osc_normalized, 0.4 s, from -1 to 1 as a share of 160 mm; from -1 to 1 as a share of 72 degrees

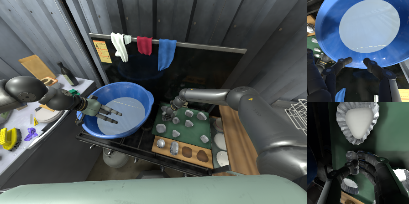R 584 -123 722, 1 34 -94, -3 -94 -34, 0, tips 0 -8 145, 23 7 146, 0 8 146, -23 6 146. L 475 253 1005, 41 -28 -87, 57 82 1, 27, tips 0 23 145, 23 -102 129, 0 -21 146, -23 -103 129. Base. Head -2 50. Camera 132 -1 1478, 64 -2 -77, -3 -100 0

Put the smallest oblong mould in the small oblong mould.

[-0.006, -0.001, 0.128, 0.000, 0.000, 0.000, 1.00, 0.000, 0.005, 0.003, 0.000, -0.006, 0.002, 0.000, -0.010, 0.003, 0.000, -0.006, -0.002, 0.000, 0.000, 0.000, 0.000, 0.000, 0.000, 0.57, 0.000, 0.000, 0.000, 0.000, 0.000, 0.000, 0.000, 0.000, 0.000, 0.000, 0.000, 0.000, 0.000, 0.000, 0.000, 0.000, 0.000]
